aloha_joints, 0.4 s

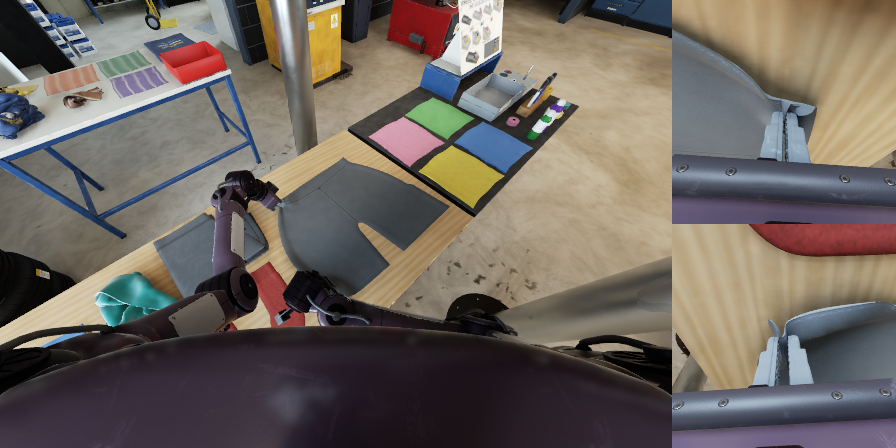R joints 16 14 -78 106 20 -103 106, 293 30 861, 20 -17 -96, 75 66 4, 9. L joints 30 -5 26 57 -31 -70 -40, 643 206 835, 31 -35 -88, 75 66 0, 2. Torso joints 825. Base. Head 0 58. Camera 124 1 1521, 53 0 -85, 0 -100 0
[0.519, -0.081, 0.449, 0.992, -0.545, -1.225, -0.704, 0.02, 0.277, 0.247, -1.369, 1.853, 0.353, -1.801, 1.847, 0.08, 0.825, 0.000, 0.000, 0.000, 0.001, 1.011]

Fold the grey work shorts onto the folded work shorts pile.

[0.534, -0.084, 0.372, 1.038, -0.502, -1.291, -0.658, 0.01, 0.200, 0.312, -1.190, 2.026, 0.367, -1.834, 1.691, 0.05, 0.825, 0.000, 0.000, 0.000, 0.001, 1.011]
